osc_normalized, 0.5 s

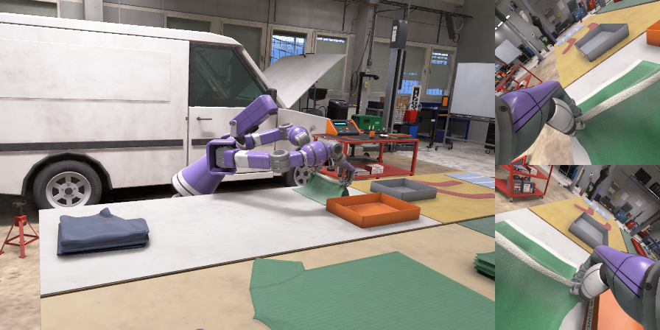R 711 -111 98, 0 0 -100, 80 60 0, 0, tips 16 36 124, 21 50 126, 7 51 126, -13 47 122. L 570 77 98, 0 0 -100, -80 -60 0, 0, tips 16 -37 125, 21 -51 126, 6 -51 126, -13 -47 122. Base. Camera 499 -2176 615, -14 97 -22, 99 16 5

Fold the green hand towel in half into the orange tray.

[-0.030, -0.006, 0.173, 0.001, -0.001, -0.029, 1.00, 0.000, 0.000, 0.000, 0.000, 0.000, 0.000, 0.000, 0.000, 0.000, 0.000, 0.000, 0.000, 0.002, 0.012, 0.169, -0.001, -0.001, -0.042, 1.00, 0.000, 0.000, 0.000, 0.000, 0.000, 0.000, 0.000, 0.000, 0.000, 0.000, 0.000, 0.000, 0.000, 0.000, 0.000]
